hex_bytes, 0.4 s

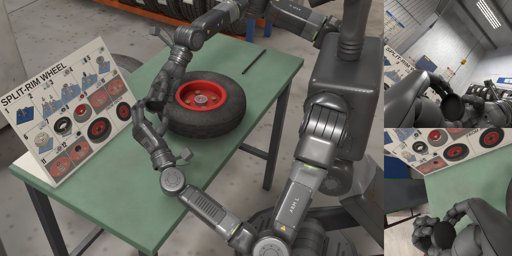R -104 715 917, -14 17 -97, -51 83 22, 45, tips 15 16 124, 23 76 125, 7 77 125, -10 42 56, -22 41 51. L -107 718 903, 13 -18 98, 85 53 -2, 48, tips 15 -13 125, 24 -77 126, 6 -77 126, -10 -43 56, -22 -41 51. Base. Camera 940, 0 66 75, 100 0 0

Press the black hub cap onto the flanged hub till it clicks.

800800800800800800AE18008008008008008008008008008008008008008008008008008008008008005C080486D80280179B80280178A8028068148157F780280F800800800
